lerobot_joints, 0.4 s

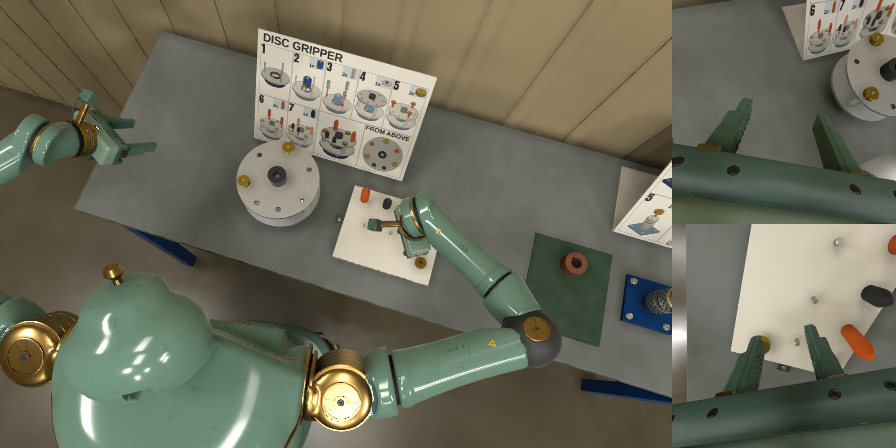R joints 115 72 -124 119 -118 87 -91, 388 -357 958, -1 0 -100, 94 35 -1, 44. L joints 113 71 -103 119 -106 59 -5, 505 251 1109, 50 -41 -76, -63 -78 0, 66. Torso joints 350. Base. Camera 106 -219 2007, 28 3 -96, 13 -99 1
{"right_j1.pos": 115.1, "right_j2.pos": 72.4, "right_j3.pos": -124.3, "right_j4.pos": 119.0, "right_j5.pos": -118.3, "right_j6.pos": 87.4, "right_j7.pos": -90.8, "right_grip.pos": 40, "left_j1.pos": 113.4, "left_j2.pos": 71.1, "left_j3.pos": -102.5, "left_j4.pos": 119.0, "left_j5.pos": -106.4, "left_j6.pos": 59.3, "left_j7.pos": -5.4, "left_grip.pos": 60, "t1.pos": 350.2, "forward.pos": 0.0, "left.pos": 0.0, "turn_left.pos": 0.0}

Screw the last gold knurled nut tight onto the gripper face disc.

{"right_j1.pos": 109.0, "right_j2.pos": 82.0, "right_j3.pos": -122.5, "right_j4.pos": 119.1, "right_j5.pos": -123.1, "right_j6.pos": 85.7, "right_j7.pos": -112.1, "right_grip.pos": 40, "left_j1.pos": 113.4, "left_j2.pos": 71.1, "left_j3.pos": -102.5, "left_j4.pos": 119.0, "left_j5.pos": -106.4, "left_j6.pos": 59.4, "left_j7.pos": -5.4, "left_grip.pos": 60, "t1.pos": 350.1, "forward.pos": 0.0, "left.pos": 0.1, "turn_left.pos": 0.0}
